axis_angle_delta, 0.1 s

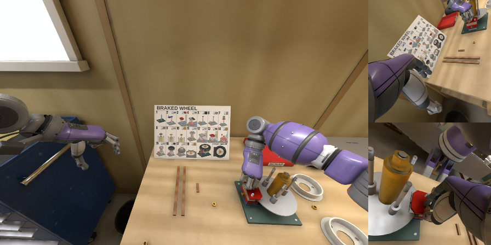R 444 -246 915, 0 0 -100, -93 37 0, 13, tips 15 33 124, 24 61 125, 7 61 125, -10 40 65. L 422 270 1067, 0 0 -100, -70 71 0, 75, tips 15 -2 125, 24 -92 126, 7 -92 126, -10 -40 66. Base. Head 1 33. Camera 160 2 1373, 84 2 -54, 2 -100 0

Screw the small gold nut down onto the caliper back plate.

right position: 0.0 0.0 0.0; rotation: 0.05 -0.01 -1.00 2.4; gripper: 0.6; thumb: 0.0 0.4 0.0; index: 0.0 -0.3 0.0; middle: 0.0 -0.5 0.0; ring: 0.0 0.0 0.0
left position: 0.0 0.0 0.0; gripper: 7.4; index: 0.0 0.0 0.0; middle: 0.0 0.0 0.0; ring: 0.0 0.0 -0.1
base: 0.0 0.0 0.0
head: 0.1 -0.1
